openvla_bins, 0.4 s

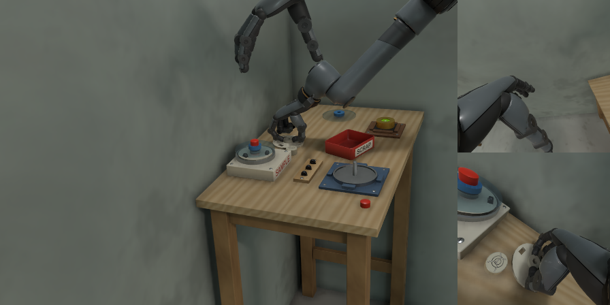R 172 -32 1532, 9 91 41, -84 -15 52, 12, tips 17 26 107, 26 65 108, 6 44 70, -13 40 62. L 84 -155 865, 9 91 40, 100 -8 -3, 96, tips 17 13 122, 29 -106 123, 6 -107 125, -18 -107 121. Base. Camera 612, -9 -91 -41

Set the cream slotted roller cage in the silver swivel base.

127 119 124 128 128 128 0 128 128 128 128 127 127 128 128 125 128 128 126 128 128 128 128 128 128 255 128 128 128 128 128 128 128 128 128 128 128 128 128 128 128
